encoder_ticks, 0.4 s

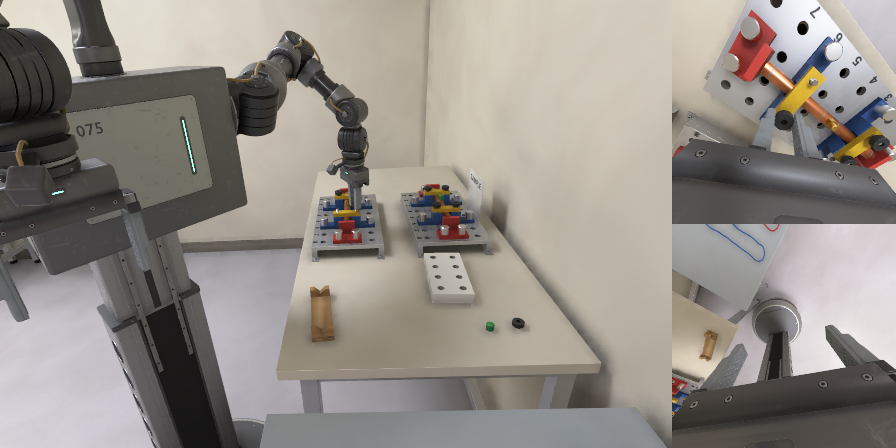R joints 119 27 -81 138 -84 34 -155, 352 -160 390, 0 0 -100, 0 -100 0, 110. L joints 67 133 -114 117 -47 -3 140, 0 633 123, 0 0 -100, -94 34 0, 24. Torso joints 854. Camera 801 -205 611, -66 61 -43, 70 71 -6
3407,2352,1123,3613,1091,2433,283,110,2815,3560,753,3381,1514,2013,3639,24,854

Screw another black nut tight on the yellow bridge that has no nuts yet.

3406,2351,1123,3613,1090,2432,283,110,2828,3550,729,3370,1525,2005,3634,0,854
